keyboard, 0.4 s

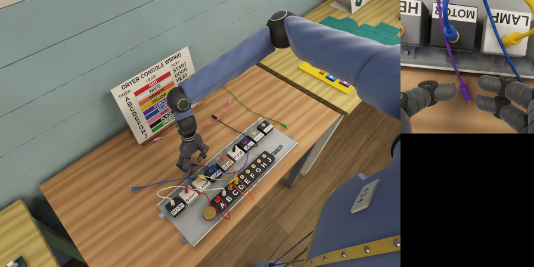R -39 1006 584, 11 99 -12, -70 -1 -72, 26, tips 0 -26 159, 15 23 160, -15 22 160. Base. Camera 1031, -1 80 60, 100 2 0

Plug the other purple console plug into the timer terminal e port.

> d1 f8 k4 q2 l4 x5 thumb 0 3 0
